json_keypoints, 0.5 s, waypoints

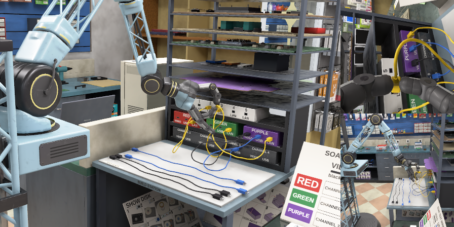R 807 -62 253, 76 -54 -36, -35 12 -93, 7, tips 0 -17 158, 30 95 176, 0 13 160, -30 95 177. Base. Camera -443 -998 579, 71 67 -23, 69 -72 3
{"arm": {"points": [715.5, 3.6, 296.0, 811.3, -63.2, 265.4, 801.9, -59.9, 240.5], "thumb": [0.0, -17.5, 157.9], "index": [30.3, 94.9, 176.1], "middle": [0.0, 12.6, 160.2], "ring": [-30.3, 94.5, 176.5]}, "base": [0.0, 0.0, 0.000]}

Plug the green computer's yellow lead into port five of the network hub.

{"arm": {"points": [770.4, 23.3, 248.9, 853.7, -63.6, 245.5, 852.1, -62.0, 225.6], "thumb": [0.0, -1.3, 147.8], "index": [30.3, 94.8, 176.1], "middle": [0.0, -12.6, 142.1]}, "base": [-0.1, 0.0, 0.000]}
